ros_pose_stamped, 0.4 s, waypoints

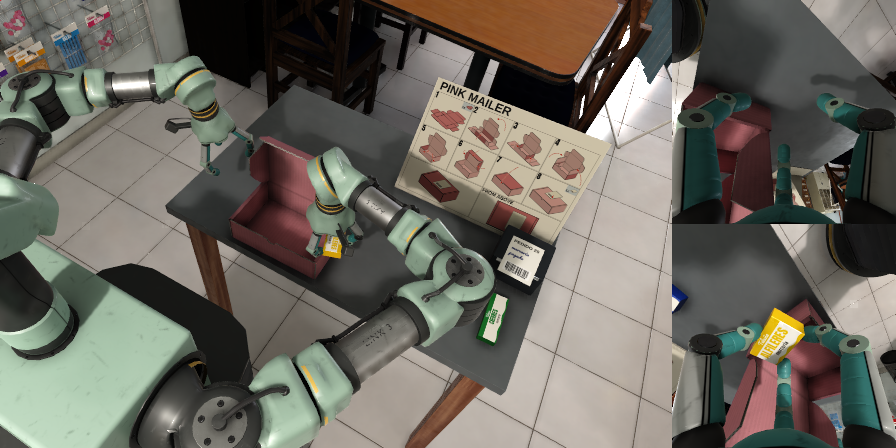R 503 -113 925, 12 3 -99, -34 94 -2, 47, tips 0 -36 147, 26 15 145, -25 15 145. L 584 213 937, 21 -8 -97, 46 89 3, 83, tips 0 50 146, 43 -25 146, -43 -25 146. Base. Camera -30 -354 1753, 56 24 -80, 48 -87 7
right_pose: {position: {x: 0.5027, y: -0.1131, z: 0.9253}, orientation: {x: -0.174, y: 0.983, z: 0.003, w: 0.063}}
right_gripper: {position: 0.0474}
right_thumb: {thumb_x: 0.0000, thumb_y: -0.0358, thumb_z: 0.1465}
right_index: {index_x: 0.0258, index_y: 0.0154, index_z: 0.1454}
right_middle: {middle_x: -0.0253, middle_y: 0.0147, middle_z: 0.1453}
left_pose: {position: {x: 0.5835, y: 0.2128, z: 0.9373}, orientation: {x: 0.238, y: 0.965, z: -0.013, w: 0.112}}
left_gripper: {position: 0.0835}
left_thumb: {thumb_x: 0.0000, thumb_y: 0.0497, thumb_z: 0.1463}
left_index: {index_x: 0.0432, index_y: -0.0247, index_z: 0.1463}
left_middle: {middle_x: -0.0430, middle_y: -0.0249, middle_z: 0.1464}
base: {forward: 0.0000, left: 0.0000, turn_left: 0.000}

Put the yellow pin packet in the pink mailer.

right_pose: {position: {x: 0.5197, y: -0.0304, z: 0.9075}, orientation: {x: -0.019, y: 0.997, z: 0.000, w: 0.077}}
right_gripper: {position: 0.0324}
right_thumb: {thumb_x: 0.0000, thumb_y: -0.0246, thumb_z: 0.1435}
right_index: {index_x: 0.0248, index_y: 0.0074, index_z: 0.1441}
right_middle: {middle_x: -0.0259, middle_y: 0.0080, middle_z: 0.1443}
left_pose: {position: {x: 0.5834, y: 0.2132, z: 0.9373}, orientation: {x: 0.238, y: 0.965, z: -0.012, w: 0.111}}
left_gripper: {position: 0.0839}
left_thumb: {thumb_x: 0.0000, thumb_y: 0.0490, thumb_z: 0.1464}
left_index: {index_x: 0.0436, index_y: -0.0248, index_z: 0.1463}
left_middle: {middle_x: -0.0434, middle_y: -0.0249, middle_z: 0.1464}
base: {forward: 0.0002, left: -0.0002, turn_left: 0.000}
